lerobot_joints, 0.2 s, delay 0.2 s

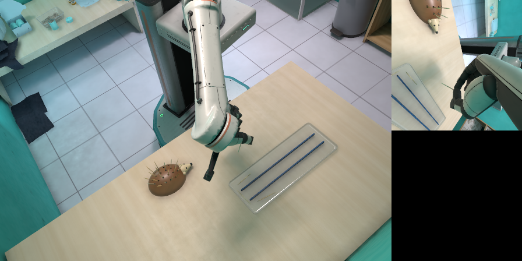R joints 44 47 67 -33 125 77, 518 -325 136, 35 59 -73, -92 8 -38, 0, tips 24 58 154, 27 74 155, 9 62 100, -14 58 89, -31 57 81. Torso joints 520. Base. Camera 821 -728 954, -44 34 -83, 73 68 -11
{"j1.pos": 43.9, "j2.pos": 46.8, "j3.pos": 67.4, "j4.pos": -32.9, "j5.pos": 124.5, "j6.pos": 76.6, "grip.pos": 0, "thumb_x.pos": 24.2, "thumb_y.pos": 58.3, "thumb_z.pos": 153.7, "index_x.pos": 26.8, "index_y.pos": 73.5, "index_z.pos": 155.3, "middle_x.pos": 9.4, "middle_y.pos": 61.5, "middle_z.pos": 99.8, "ring_x.pos": -13.9, "ring_y.pos": 58.1, "ring_z.pos": 89.5, "little_x.pos": -30.5, "little_y.pos": 56.6, "little_z.pos": 80.7, "t1.pos": 520.5, "forward.pos": 0.0, "left.pos": 0.0, "turn_left.pos": 0.0}

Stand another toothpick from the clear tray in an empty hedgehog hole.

{"j1.pos": 52.8, "j2.pos": 48.2, "j3.pos": 68.1, "j4.pos": -25.7, "j5.pos": 129.7, "j6.pos": 76.3, "grip.pos": 0, "thumb_x.pos": 25.1, "thumb_y.pos": 60.6, "thumb_z.pos": 152.2, "index_x.pos": 26.8, "index_y.pos": 72.1, "index_z.pos": 154.8, "middle_x.pos": 9.0, "middle_y.pos": 61.7, "middle_z.pos": 99.3, "ring_x.pos": -14.0, "ring_y.pos": 58.1, "ring_z.pos": 89.2, "little_x.pos": -30.2, "little_y.pos": 56.6, "little_z.pos": 80.7, "t1.pos": 520.5, "forward.pos": 0.1, "left.pos": 0.2, "turn_left.pos": 0.0}
